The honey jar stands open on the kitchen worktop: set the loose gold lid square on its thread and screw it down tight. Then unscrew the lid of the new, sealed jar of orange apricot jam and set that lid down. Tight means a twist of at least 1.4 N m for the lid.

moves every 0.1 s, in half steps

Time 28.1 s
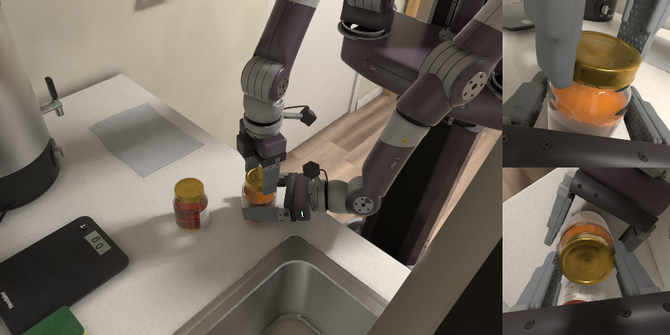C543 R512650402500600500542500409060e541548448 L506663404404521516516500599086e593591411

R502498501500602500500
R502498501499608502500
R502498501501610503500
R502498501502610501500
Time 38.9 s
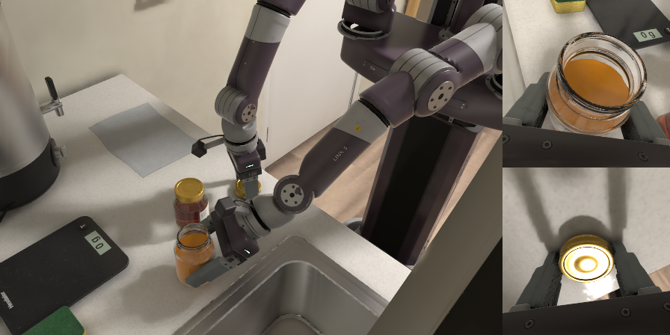C543 R506672419510599503467500595060e529562450 L479662362420556478471497596074e576591402

hold
L502504501
L503512502
L503516502
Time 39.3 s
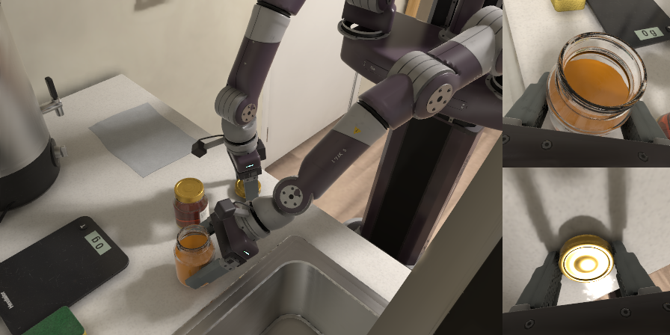C543 R506672419510599503467500595060e529562450 L479664362421557478471497596074e576592402

L504510500
L504506500
L503504502
hold
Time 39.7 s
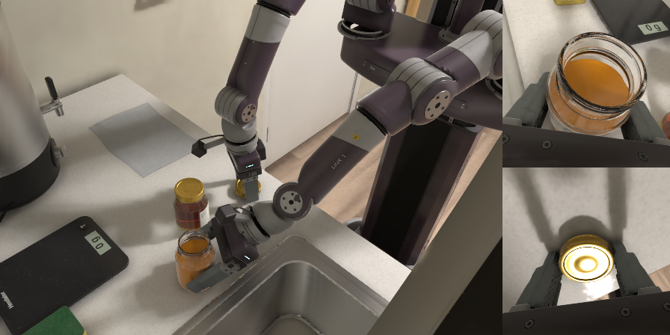C543 R506672419510599503467500595060e529562450 L479667362420556478471497596074e576595402

hold
hold
hold
L504496500
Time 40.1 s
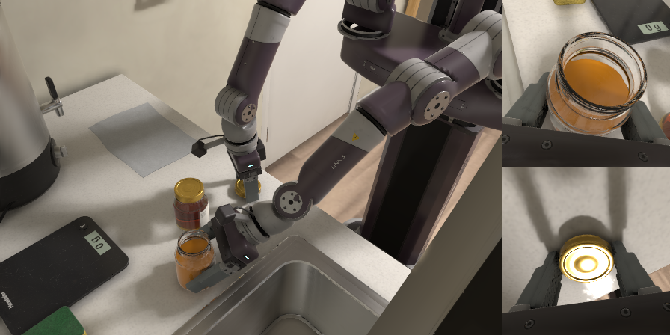C543 R506672419510599503467500595060e529562450 L479667362420556478471497596074e576595402

hold
hold
L504496500
hold
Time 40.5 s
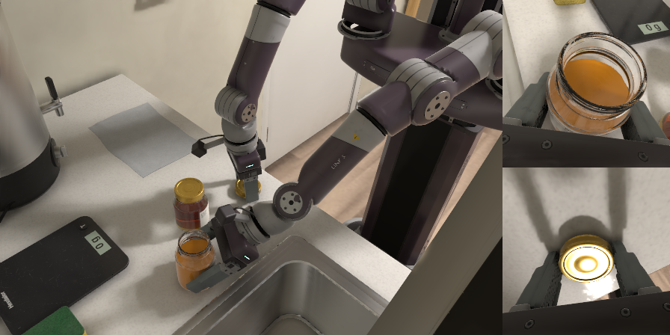C543 R506672419510599503467500595060e529562450 L479667362420556478471497596074e576595402

hold
R502502501500500500519 L503498502500498500516
hold
R503502499 L503500502
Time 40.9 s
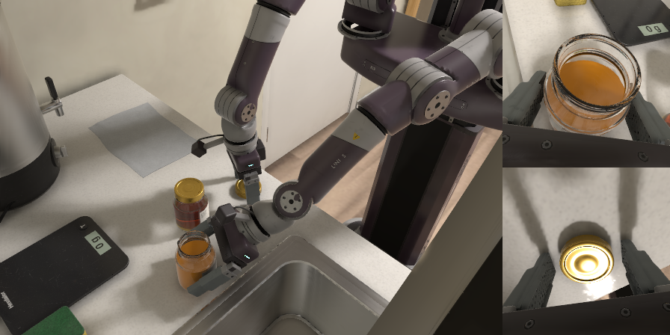C543 R506672419510599503467500595079e529562450 L479666362421556477470497595090e576595402

hold
R503498499 L505498503
R503480502 L517488506
R507454504 L536476510
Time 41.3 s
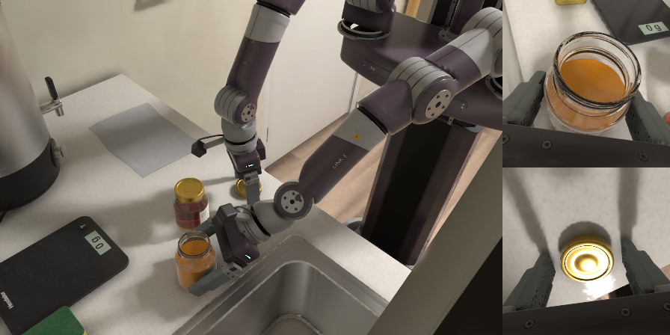C543 R506671419510599503467500595079e529561450 L480666362421556477471497596090e577594402

R513422513 L558458516
R521400522 L571446522
R529394534 L577438523
R533402539e519452523 L573440523e540414510
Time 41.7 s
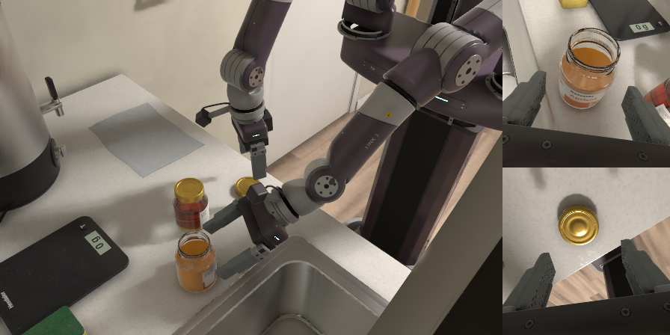C543 R509653423510600503467501595079e535545457 L493656365420556477470497595090e586578405

R529420534e532438536 L557450518
R522442525 L539466512
R512468514 L522482506
R504490505503500499500
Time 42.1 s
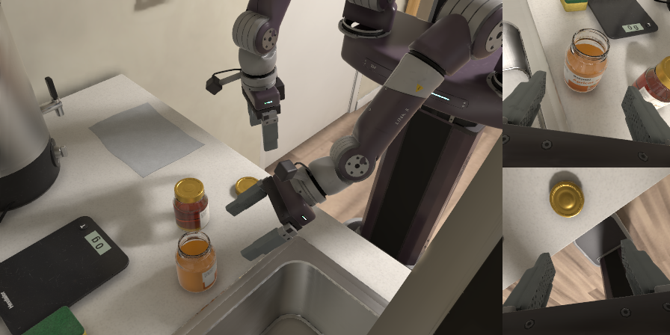C543 R514640428510599503467500595079e540534463 L502648368420556477470497595090e591567407

hold
hold
R503498502
hold
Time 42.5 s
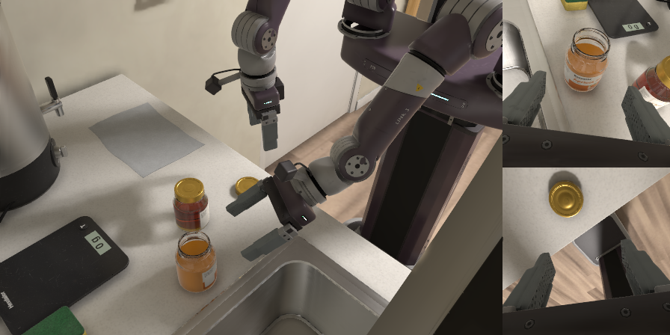C543 R514640428510599504467500595079e540534463 L502648368421556477470497595090e591567407

hold
hold
hold
hold
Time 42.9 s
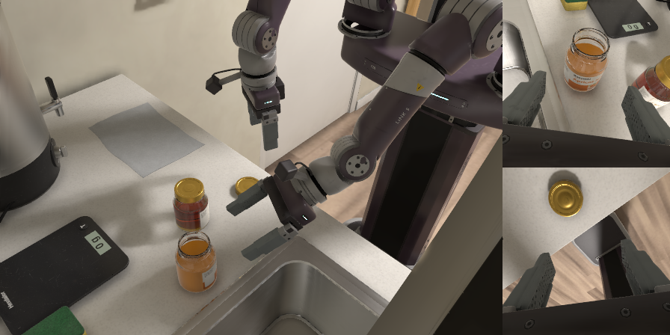C543 R514640428510599504467500595079e540534463 L502648368421556477470497595090e591567407

hold
hold
hold
hold
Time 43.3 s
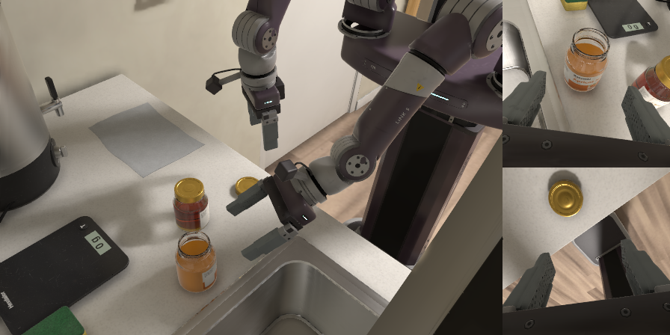C543 R514640428510599504467500595079e540534463 L502648368421556477470497595090e591567407

hold
hold
